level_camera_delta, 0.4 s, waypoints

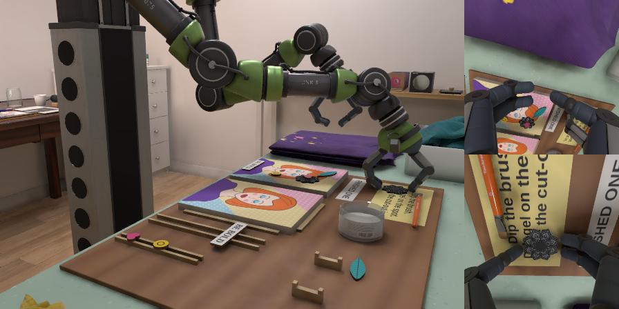R 367 309 873, 1 100 -1, -92 1 40, 54, tips 0 -36 134, 12 35 134, -12 35 134. L 269 203 1066, 0 100 0, 94 0 -33, 22, tips 0 20 129, 12 -19 130, -12 -19 130. Base. Camera 1101, 0 25 97, 100 0 0

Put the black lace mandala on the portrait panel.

R499505500500500500485t500509496i500492496m500492496 L500500500500500500501t500500500i500500500m500500500 B500500500
